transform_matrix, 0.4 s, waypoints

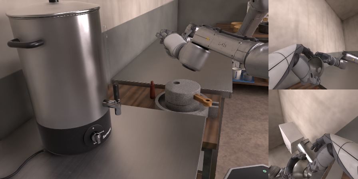R 519 -221 1113, 22 98 4, 89 -21 41, 47, tips 13 19 134, 26 82 136, 7 83 136, -11 43 71. L 521 -113 1099, -23 -81 -53, -51 57 -65, 72, tips 11 -7 134, 26 -95 136, 7 -96 135, -11 -46 60. Base. Camera 787 820 1366, -8 -90 -42, -99 11 -5
right matrix: -0.404 0.889 0.216 0.519 0.054 -0.212 0.976 -0.221 0.913 0.406 0.038 1.113; gripper: 0.047; thumb: 0.013 0.019 0.134; index: 0.026 0.082 0.136; middle: 0.007 0.083 0.136; ring: -0.011 0.043 0.071
left matrix: -0.833 -0.505 -0.227 0.521 -0.123 0.568 -0.814 -0.113 0.540 -0.650 -0.535 1.099; gripper: 0.072; thumb: 0.011 -0.007 0.134; index: 0.026 -0.095 0.136; middle: 0.007 -0.096 0.135; ring: -0.011 -0.046 0.060
base: 0.000 0.000 0.000

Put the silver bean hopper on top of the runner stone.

right matrix: -0.404 0.883 0.238 0.523 0.291 -0.123 0.949 -0.289 0.867 0.453 -0.207 1.126; ring: -0.011 0.044 0.071
left matrix: -0.930 -0.317 -0.189 0.506 -0.178 0.833 -0.524 -0.152 0.323 -0.454 -0.831 1.064; gripper: 0.058; thumb: 0.011 -0.032 0.132; index: 0.025 -0.083 0.135; middle: 0.007 -0.083 0.134
